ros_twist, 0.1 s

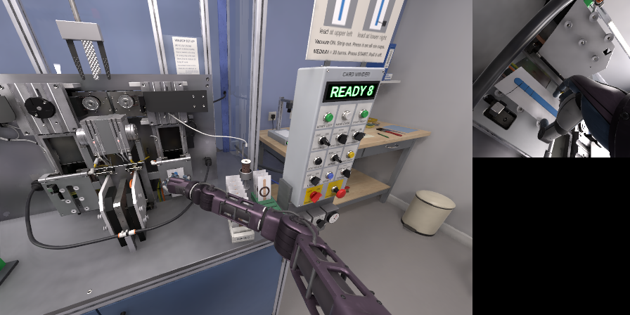R 732 -3 145, 100 0 4, 0 100 -1, 31, tips 13 9 94, 13 69 94, 5 37 53, -9 35 47, -18 35 43. Base. Head -20 26. Camera 138 -33 496, 85 -31 -44, -34 -94 0

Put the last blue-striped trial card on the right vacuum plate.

twist: {linear: {x: 0.054, y: 0.000, z: -0.002}, angular: {x: 0.03, y: -0.06, z: -0.08}}
gripper: {position: 0.016}
thumb: {thumb_x: 0.000, thumb_y: 0.000, thumb_z: 0.000}
index: {index_x: 0.000, index_y: 0.000, index_z: 0.000}
middle: {middle_x: 0.000, middle_y: 0.000, middle_z: 0.000}
ring: {ring_x: 0.000, ring_y: 0.000, ring_z: 0.000}
little: {little_x: 0.000, little_y: 0.000, little_z: 0.000}
cmd_vel: {linear: {x: 0.000, y: 0.000}, angular: {z: 0.00}}
head: {pan: 0.00, tilt: 0.00}
